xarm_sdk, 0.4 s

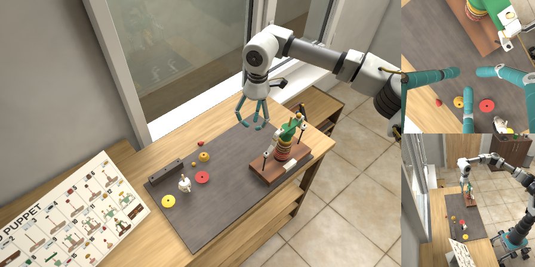R 610 -375 235, -1 -1 -100, -35 94 -1, 27, tips 0 -20 199, 17 10 199, -17 10 199. Base. Camera 232 157 950, 51 -40 -76, -68 -73 -7
arm.set_servo_cartesian([610.2, -375.4, 235.2, -179.7, -0.9, -159.6])
arm.set_gripper_position(130)
arm.move_thumb(0.0, -20.1, 198.9)
arm.move_index(17.2, 10.2, 199.3)
arm.move_middle(-16.5, 10.1, 198.9)
base.move(0.0, 0.0, 0.0)

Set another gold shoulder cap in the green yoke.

arm.set_servo_cartesian([685.9, -280.2, 155.8, -180.1, -0.1, -136.4])
arm.set_gripper_position(131)
arm.move_index(17.3, 10.2, 199.2)
arm.move_middle(-17.1, 10.8, 198.8)
base.move(0.1, 0.1, 0.0)
